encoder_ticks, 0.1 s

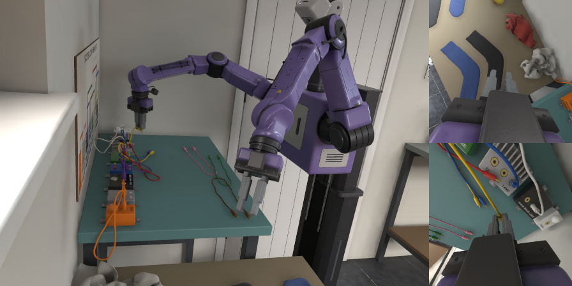R joints 120 41 43 68 -33 -97 -7, 593 -389 926, -6 -9 -99, 77 -63 1, 10. L joints 162 -14 -27 124 16 -21 28, 466 445 993, 34 42 -84, 77 -64 -1, 20. Torso joints 685. Base. Camera 777 1058 1349, -32 -90 -31, -95 30 11
3416,2516,2532,2819,1671,943,1968,10,3895,1884,1739,3453,2229,1811,2369,20,685,0,0,2048

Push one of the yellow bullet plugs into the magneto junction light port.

3473,2634,2532,2873,1646,1070,2040,0,3895,1883,1739,3454,2229,1812,2369,20,686,0,0,2048
